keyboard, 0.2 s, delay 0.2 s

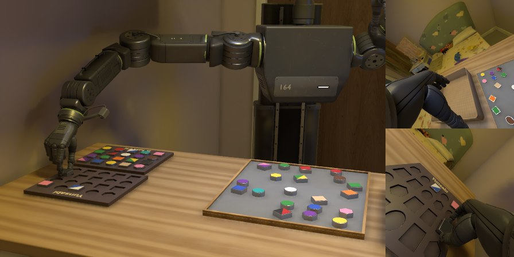R -316 389 1214, 0 100 1, -33 1 -94, 14, tips 13 21 105, 12 58 106, 6 37 56, -8 35 50, -18 34 45. L 423 42 1145, 0 100 0, -5 0 100, 81, tips 13 10 103, 18 -89 104, 3 -90 105, -11 -90 102, -24 -88 86. Base. Camera 415, 0 23 97, 100 -1 0

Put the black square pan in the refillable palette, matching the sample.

R> x14
